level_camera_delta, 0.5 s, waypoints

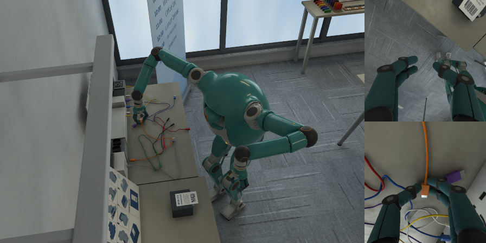R -360 1543 1651, -2 100 3, -93 -1 -36, 10, tips 0 -15 145, 12 12 146, -12 13 147. L 200 1326 945, -4 100 4, -62 -5 79, 30, tips 0 24 145, 12 -23 146, -12 -23 146. Base. Camera 2312, -3 69 73, 100 5 0

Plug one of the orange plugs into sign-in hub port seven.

R500473500500500500490t500509497i500494497m500493497 L500500500500500500499t500500500i500500500m500499500 B500500500
